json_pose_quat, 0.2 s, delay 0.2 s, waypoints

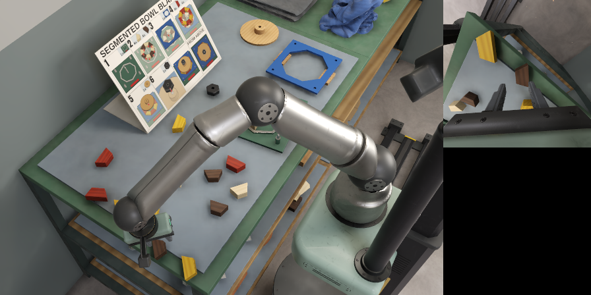R 418 386 70, 0 -24 -97, 71 69 -17, 44. Camera -18 739 1162, 34 -50 -80, -84 -55 -1
{"arm": {"position": [0.418, 0.386, 0.070], "rotation": [0.047, 0.379, 0.917, -0.114], "gripper": 0.044}}

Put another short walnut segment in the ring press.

{"arm": {"position": [0.418, 0.392, 0.058], "rotation": [0.046, 0.379, 0.918, -0.110]}}
